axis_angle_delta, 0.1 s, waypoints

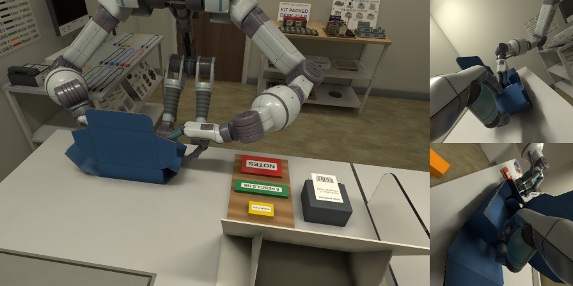R 699 -111 35, 45 -1 -90, 4 100 1, 0, tips 25 45 133, 30 63 135, 9 55 79. L 652 154 88, 3 -52 -86, -13 85 -52, 55, tips 21 -20 153, 30 -96 155, 6 -96 155. Base. Camera 1353 363 681, -79 -11 -61, -16 99 3

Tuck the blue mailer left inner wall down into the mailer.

right position: 0.0 0.0 -0.2; rotation: -1.00 0.01 0.02 0.2; gripper: 0.0; thumb: 0.2 0.9 -0.4; index: 0.0 -1.0 -0.7; middle: 0.0 0.0 0.0
left position: -0.1 -2.5 -1.6; rotation: -1.00 -0.01 -0.10 6.4; gripper: 5.5; thumb: 0.0 0.0 0.0
base: 0.0 0.0 0.0
